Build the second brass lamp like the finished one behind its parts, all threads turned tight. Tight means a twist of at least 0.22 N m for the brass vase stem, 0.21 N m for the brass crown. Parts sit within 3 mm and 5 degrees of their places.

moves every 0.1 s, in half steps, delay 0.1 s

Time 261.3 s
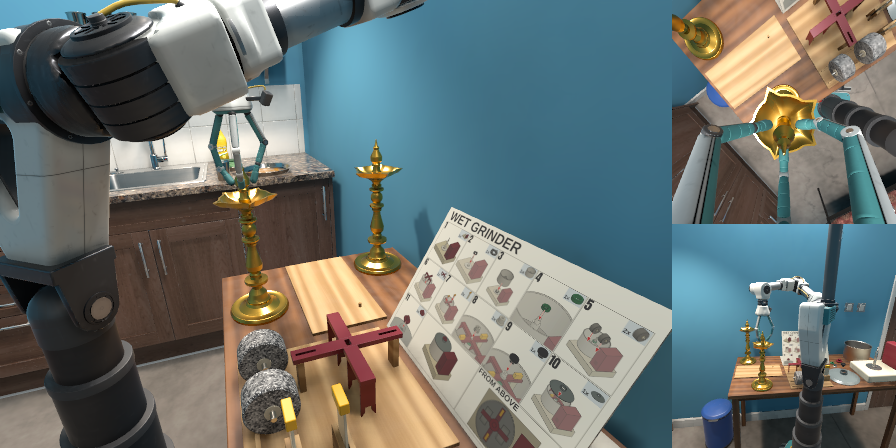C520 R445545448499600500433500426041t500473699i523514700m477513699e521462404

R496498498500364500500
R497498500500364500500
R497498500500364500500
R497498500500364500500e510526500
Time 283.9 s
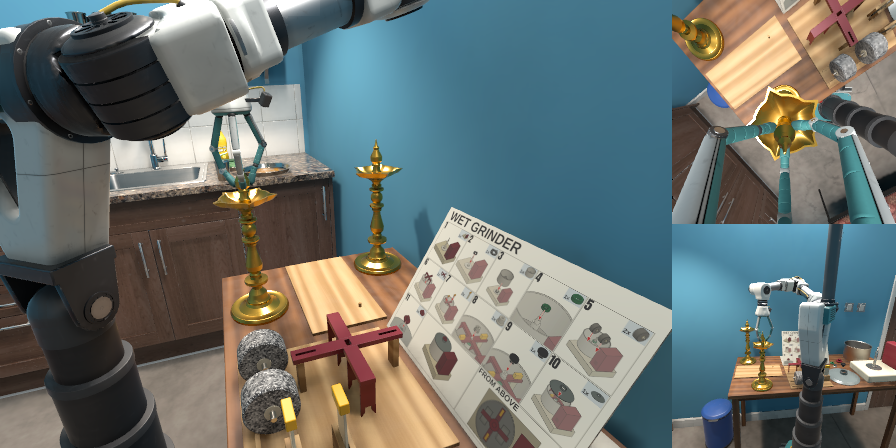C520 R445546448500600500426500433026t500481699i518508699m485511699e520462405

R501496494500480500500t500499500i501501500m499500500
Rt500499500i501501500m499501500
Rt500499500i502501500m499501500
Rt500497500i503502500m498502500
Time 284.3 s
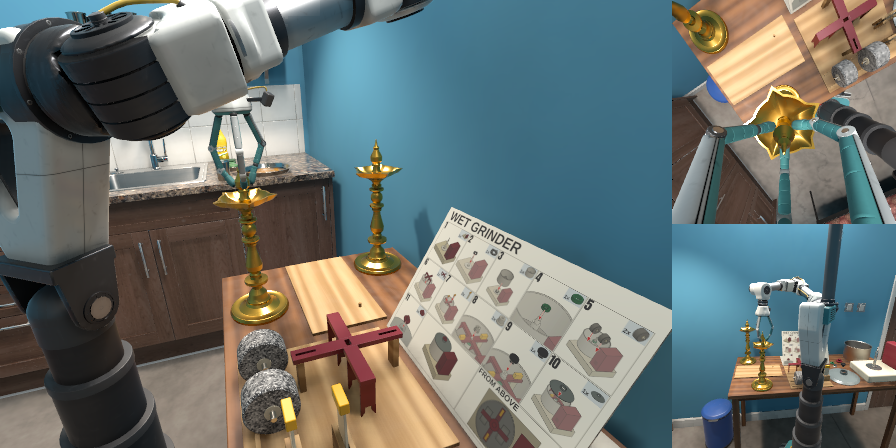C520 R445545448500600500432500427030t500479699i520509700m482512700e521463404

Rt500490500i507505500m492504500
Ri506505500
Rt500495500
Rm499500500
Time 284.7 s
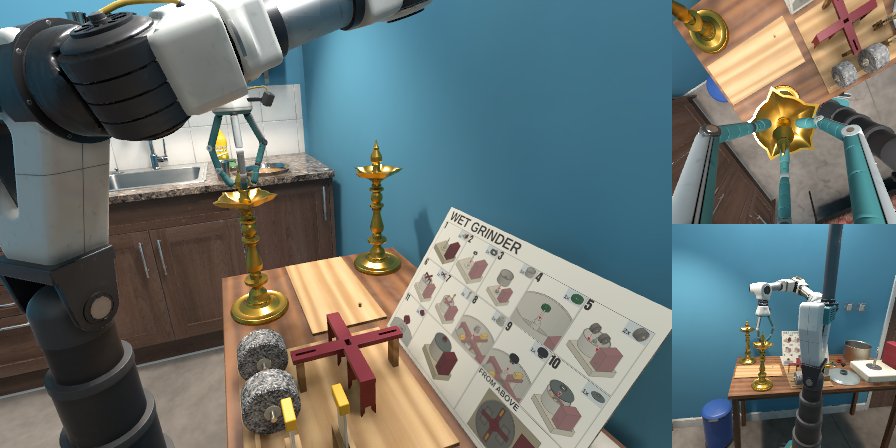C520 R445545448500600500432500427047t500470699i526514700m475516700e521463404

R497490500t500497500i503503500m497501500
R497466500t500491500i508505500m492504500
R501438494504500502500t500490500i508505500m491505500
R515414483513500507500m494503500
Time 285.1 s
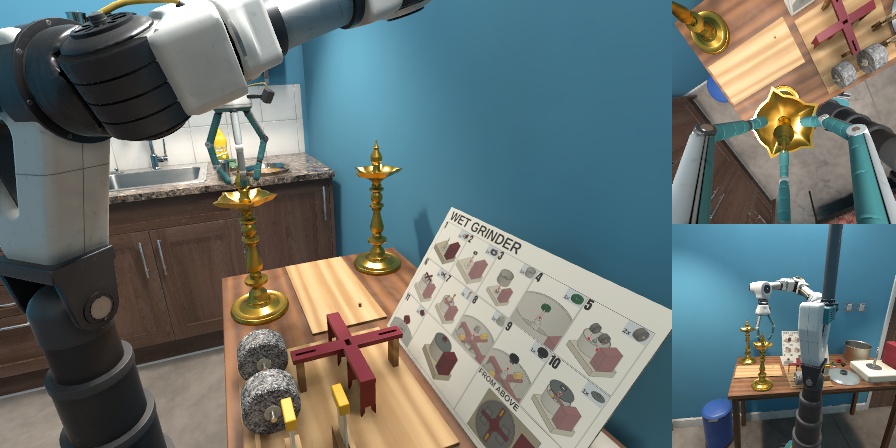C520 R445543448500600500432500427062t500463699i532518700m468519700e521463404

R532410472524500514500
R549426462532500521500
R556450458537500524500e574558319
R559470456540500525500
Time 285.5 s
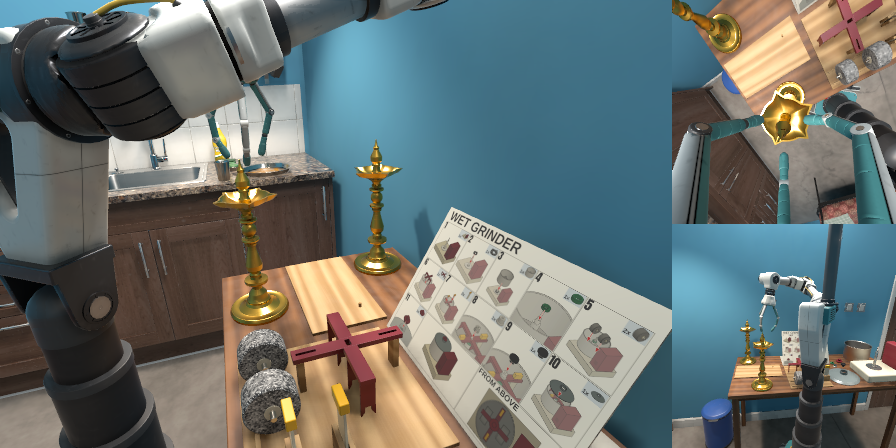C520 R450529445491599514432504427070t500459699i535520700m465520700e528462389

R558480457541500526500
R557486456541500526500
R558490457539500528500
R559494456540500525500
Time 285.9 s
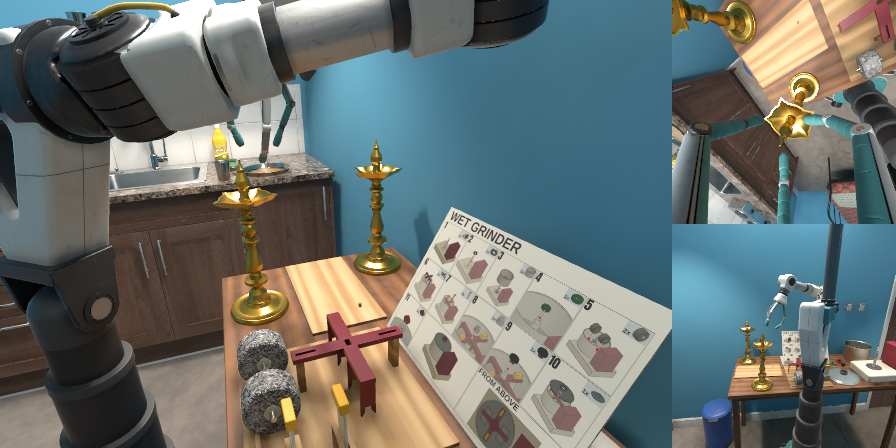C520 R460525439476590536431510429070t500459699i536520700m465520700e537477356

R559498456538500526500
R558502457538500526500
R553502461536500523500e413614324
R542502469530500519500
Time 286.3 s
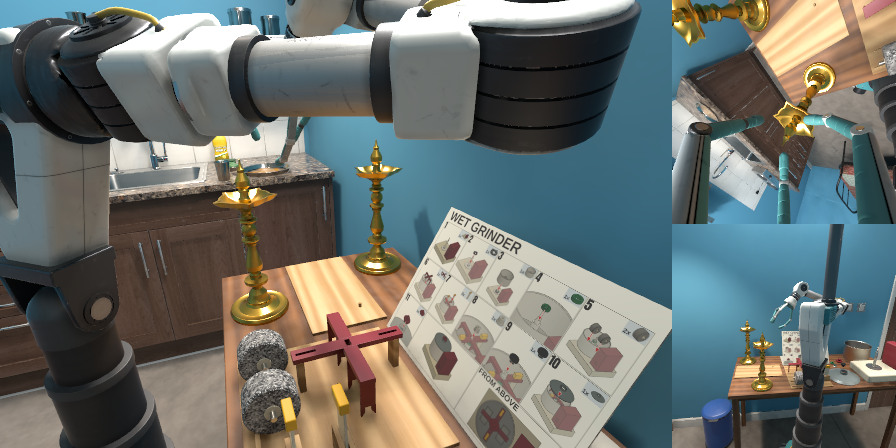C520 R469524433463575555429515431070t500459699i536520700m465520700e532498322

R531500478523500513500
R517500489512500509500
R506498495505500503500
hold
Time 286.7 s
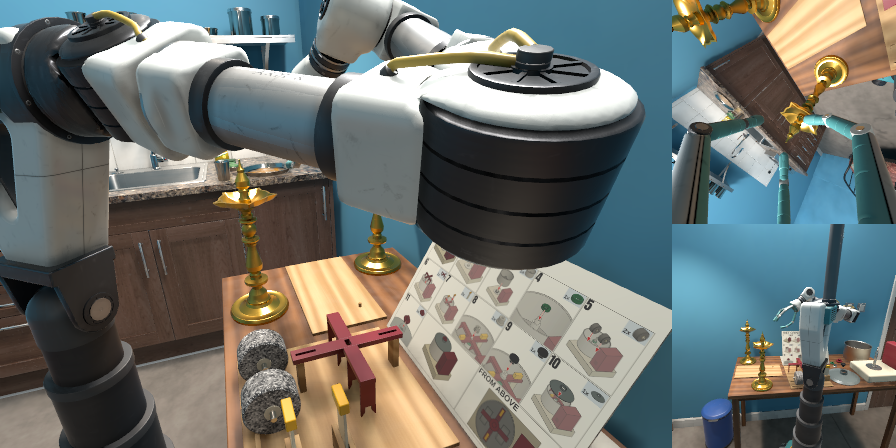C520 R475524430458564564428518433070t500459699i536520700m465520700e521510304

hold
hold
hold
hold
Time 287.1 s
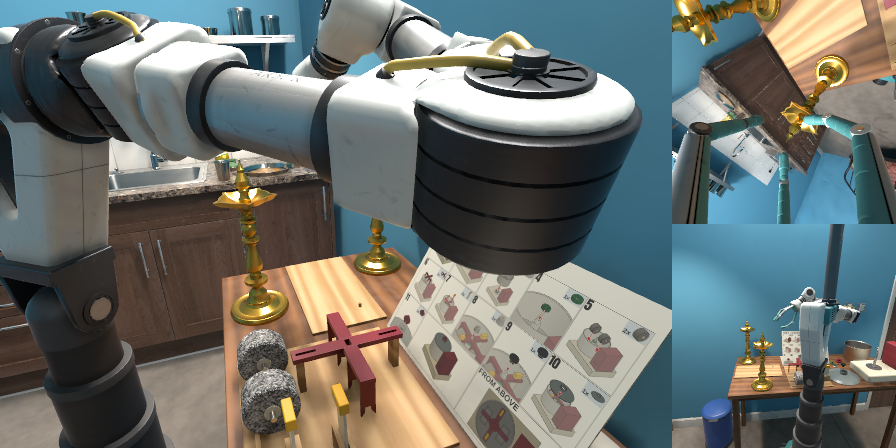C520 R475524430457564564428518433070t500459699i536520700m465520700e520511303

hold
hold
hold
hold
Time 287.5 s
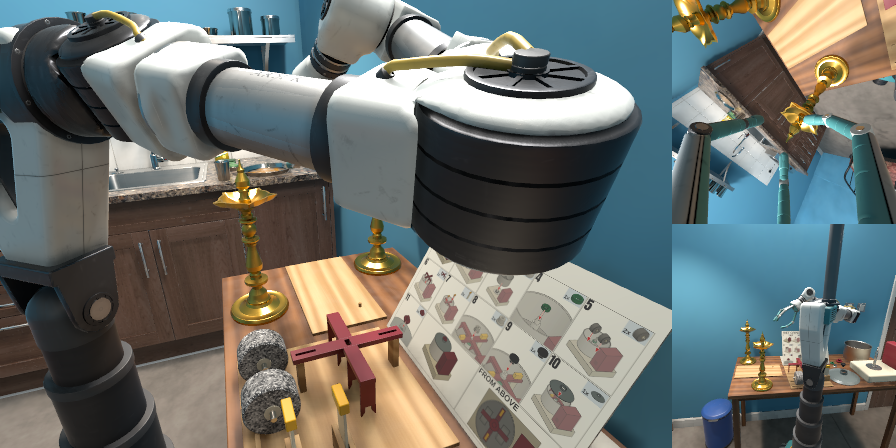C520 R475524430457564564428518433070t500459699i536520700m465520700e520511303

done
